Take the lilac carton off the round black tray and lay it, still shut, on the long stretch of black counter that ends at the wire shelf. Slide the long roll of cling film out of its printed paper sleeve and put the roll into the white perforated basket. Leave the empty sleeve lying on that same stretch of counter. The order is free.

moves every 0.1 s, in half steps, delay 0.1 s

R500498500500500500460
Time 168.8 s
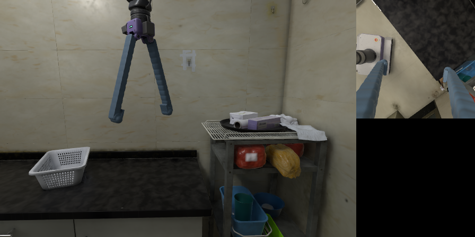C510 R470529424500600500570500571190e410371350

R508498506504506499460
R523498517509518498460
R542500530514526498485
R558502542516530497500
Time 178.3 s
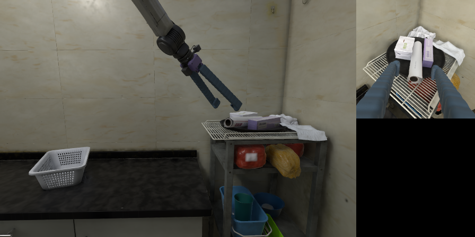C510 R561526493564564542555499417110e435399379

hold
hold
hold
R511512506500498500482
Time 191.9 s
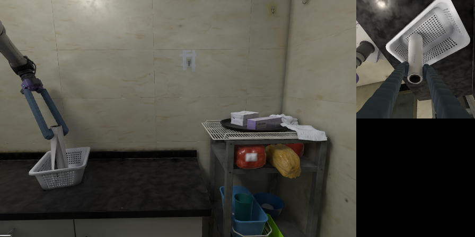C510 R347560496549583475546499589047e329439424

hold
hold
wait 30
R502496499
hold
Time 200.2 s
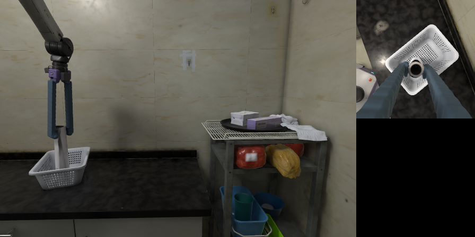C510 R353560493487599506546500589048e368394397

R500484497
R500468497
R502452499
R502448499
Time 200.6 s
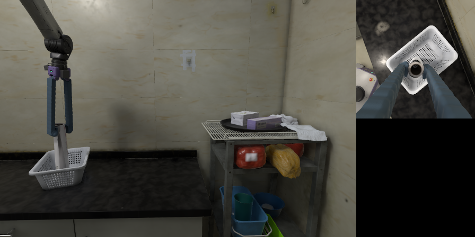C510 R353556493487599506546500589048e368393396

R500452500500500500500
R500458500
R502476499
hold
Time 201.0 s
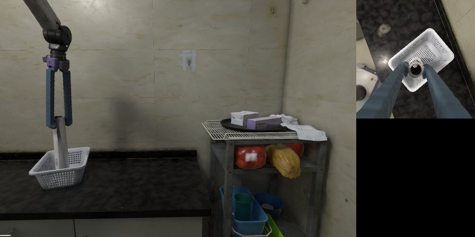C510 R353547493488599507546500589048e368390392

hold
hold
R500490497
R500486497
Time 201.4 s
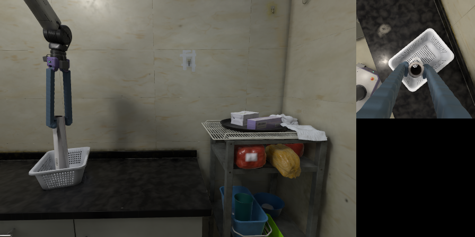C510 R353547493488599506546500589048e368390392

hold
hold
R500496500
hold
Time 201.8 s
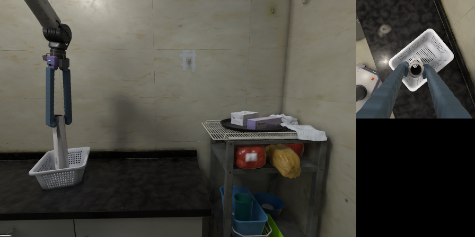C510 R353545493488599506546500589048e368389391

R502496499500500500490
R502494499
hold
R502482499
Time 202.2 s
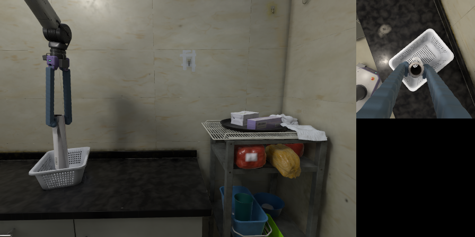C510 R353545493488599506546500589047e368389391

R502470499
R502458499
R500456500
R500466500
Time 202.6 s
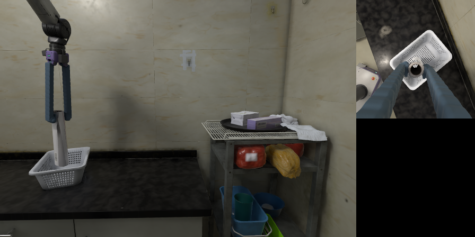C510 R353538493488599506546500589047e368387389

hold
R502494499
hold
hold
R502510499
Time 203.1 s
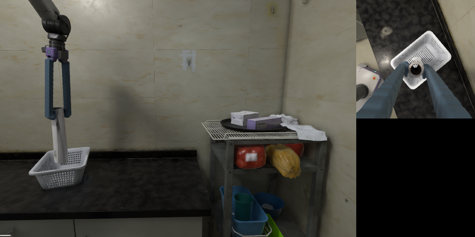C510 R353536493488599506546500589047e369387388

R502534499
R500558500
R502572499
R502568499
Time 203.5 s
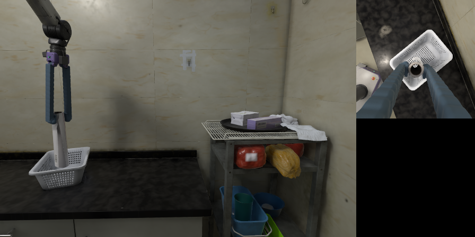C510 R353544493488599506546501589047e368389391

R502554499
R502540499
R502528499
R500516497
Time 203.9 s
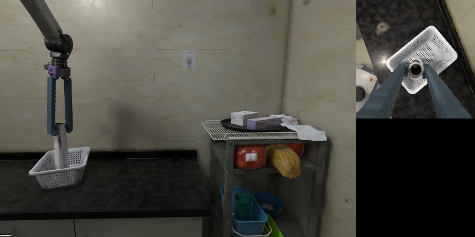C510 R353557494487599506546500589047e368393396

hold
hold
hold
R502496499500500500510
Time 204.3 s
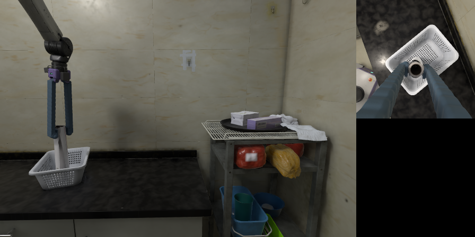C510 R353559493488599506546500589047e368394397

R502498499
hold
hold
hold
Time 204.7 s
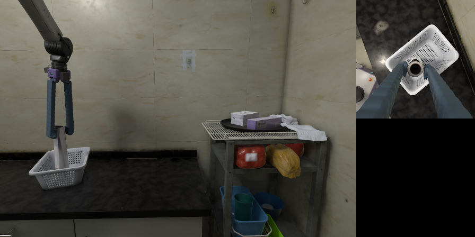C510 R353559493488599506546500589057e368394397

R502496499500500500492
hold
hold
hold
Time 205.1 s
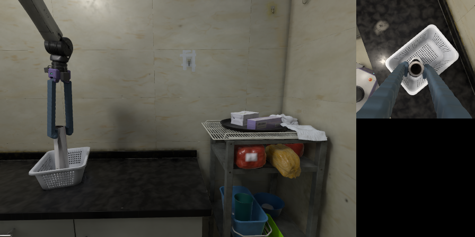C510 R353559493488599506546500589049e368394397

hold
R502488499
R502480499
R502474499
R500474500
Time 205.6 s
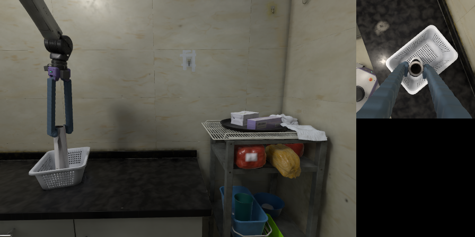C510 R353557493488599506546500589049e368393396

hold
R500492497
hold
hold
hold
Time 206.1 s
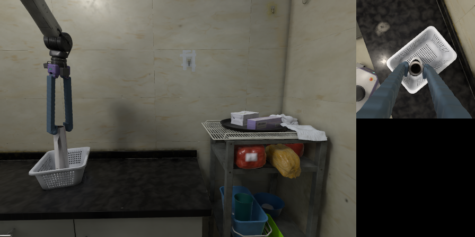C510 R353554493488599506546500589049e368392395

hold
R500498500501500502535
hold
hold
hold
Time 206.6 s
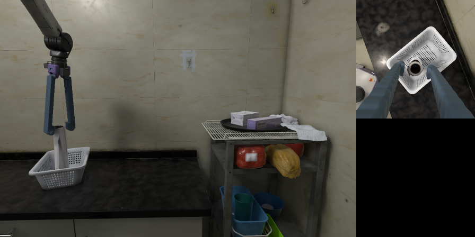C510 R353554493487599507546500589084e369392395

R502498499500502500500
R502498499500510500500
R502498499500518500500
R502500499500528500500
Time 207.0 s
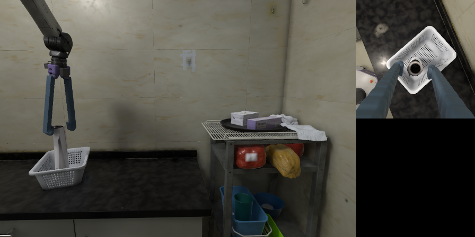C510 R353555493487599507550500586084e368392395

R500502500500536500500
R500502500500542500500
R500504500499546498500
R502504499499546498500
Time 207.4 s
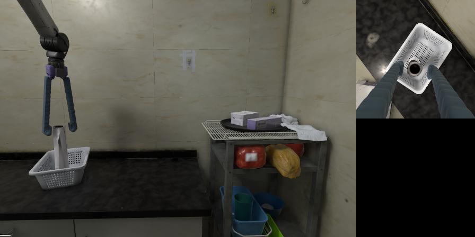C510 R353556493490599510573500569084e367391393

R502504499500546500500
R502502499500546500500
R502504499500546500500
R500504500500546500500
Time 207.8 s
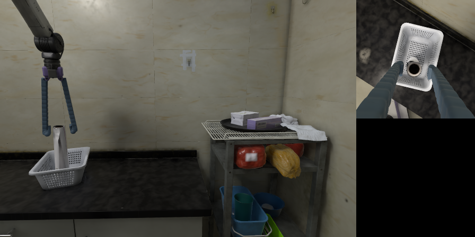C510 R353557494495599513593500536084e365390392

R502504499500544500500
R502502499500544500500
R502504499500546500500
R502504499500544500500
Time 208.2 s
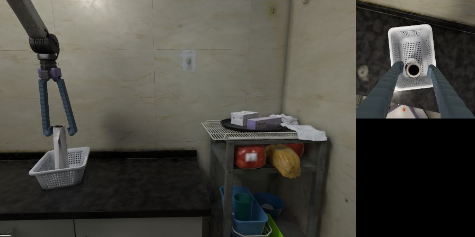C510 R353558494499599514600501506084e363390392

R502502499500538500500
R502502499500532500500
R502502499500526500500
R502500499500518500500
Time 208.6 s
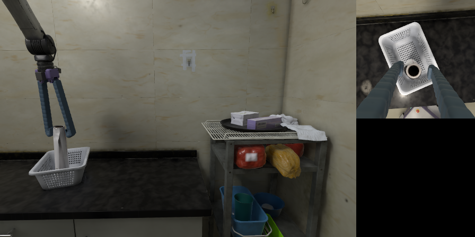C510 R353560494502599514598501479084e361390392

R500498500500512500500
hold
hold
R502496499500500500500
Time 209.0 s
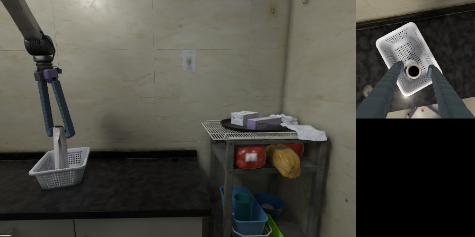C510 R353560494504599513596500471084e360391393

hold
R500496500
R495496504
R491498508
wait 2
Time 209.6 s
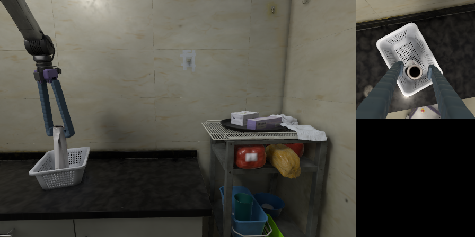C510 R352560495504599513596500471084e359392394

hold
hold
R500496500500500500464
hold
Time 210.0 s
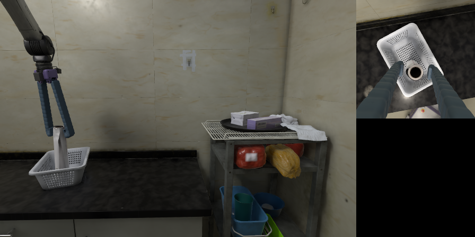C510 R352560495504599513596500471084e359392394

hold
hold
hold
hold
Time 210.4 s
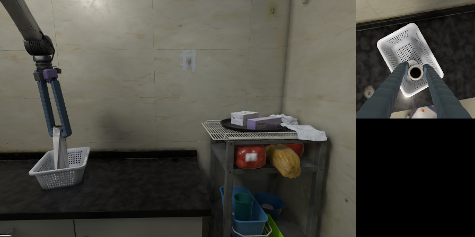C510 R352560495504599513596500471049e359392394

R502484499
R502472499
R500476497
R502490499
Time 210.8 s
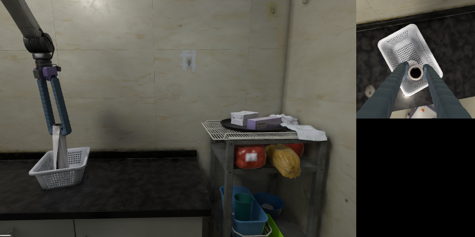C510 R352556495504599513596500471049e359390392

hold
hold
hold
R502508499
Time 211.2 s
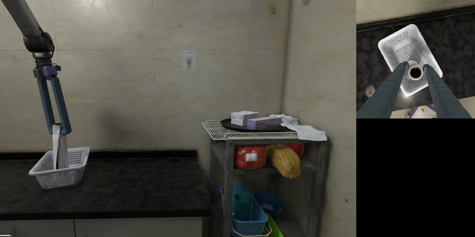C510 R352556495504599513596500471049e359390392

R502520499
R502514499
hold
R500496497
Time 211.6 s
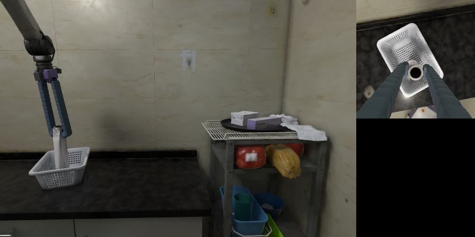C510 R352560495504599513596500471049e359392394

hold
R500496500500500500504
R500496497
hold
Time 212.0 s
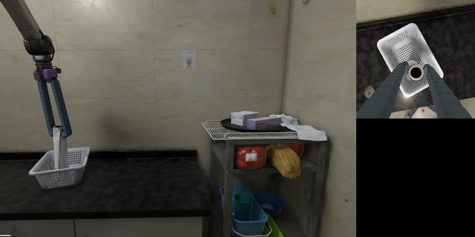C510 R352560495504599513596500471053e359392394

hold
hold
R502496499500500500495
hold
hold
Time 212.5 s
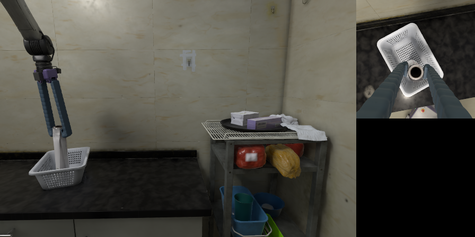C510 R352560495504599513596500471048e359392394

hold
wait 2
R502498499500500500519
R502504499
R502522499
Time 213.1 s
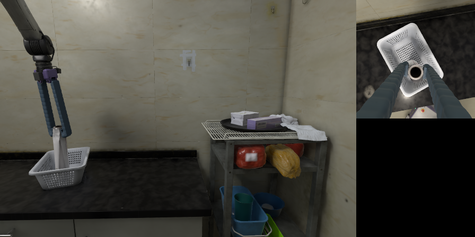C510 R352560495504599513596500471049e359392394

R502536499
R500526500
hold
hold
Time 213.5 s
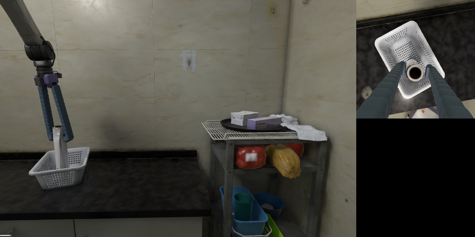C510 R352566495504599513596500471068e358394396

R502496499
hold
hold
hold
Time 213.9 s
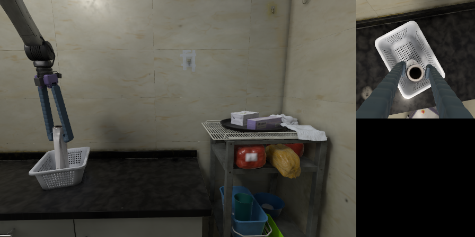C510 R352566495504599513596500471068e358394396

R502496499500500500482
hold
hold
hold
hold
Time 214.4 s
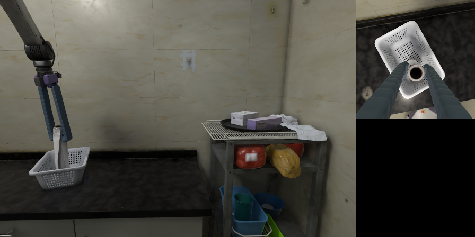C510 R352565495504599513596500471050e358394396

hold
R500488500
R500480500
R502472499
R502470499
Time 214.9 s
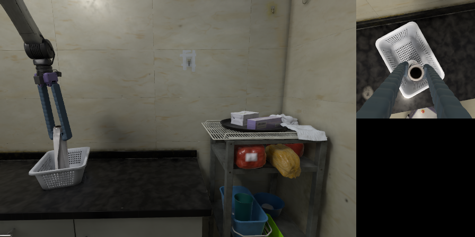C510 R352563495504599513596500471050e358393395

R502480499
hold
hold
hold
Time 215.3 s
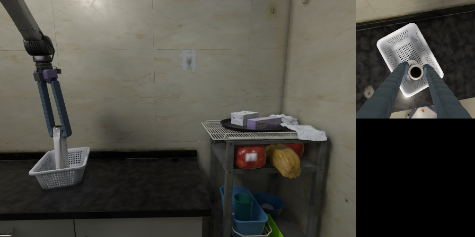C510 R352560495504599513596500471050e359392394

hold
hold
hold
R502496499500500500503
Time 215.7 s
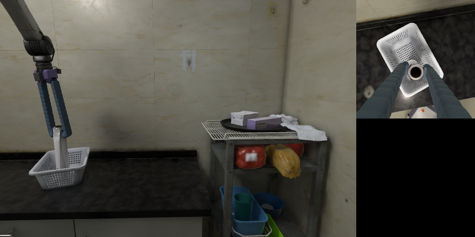C510 R352560495504599513596500471050e359392394

hold
hold
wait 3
R502498499500500500495
hold
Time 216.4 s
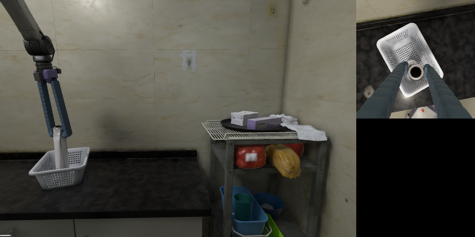C510 R352560495504599513596500471053e359392394

hold
hold
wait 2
R500496500502500499504
hold
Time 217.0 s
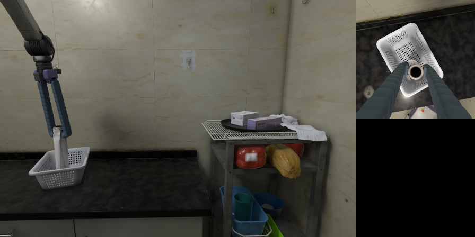C510 R352560495504599513596500471049e359392394

hold
hold
hold
hold
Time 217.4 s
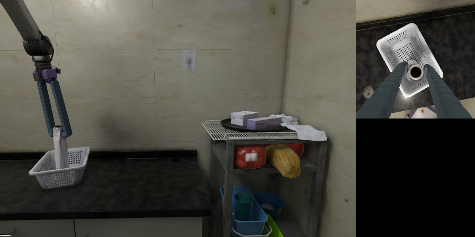C510 R352560495505599514596499471053e358392394

R502498499500502500495
hold
hold
hold
